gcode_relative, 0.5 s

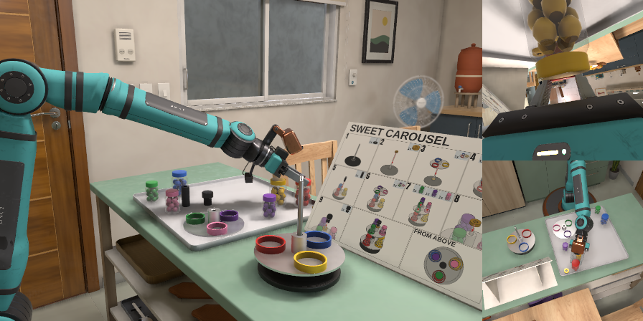R 882 -45 84, 80 -27 -53, 31 95 -1, 45. Camera 328 -1010 400, 34 91 -23, 94 -35 0

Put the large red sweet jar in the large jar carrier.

G91 G1 X-4.7 Y-6.4 Z23.0 A0.0 B0.0 C0.0 S34.8
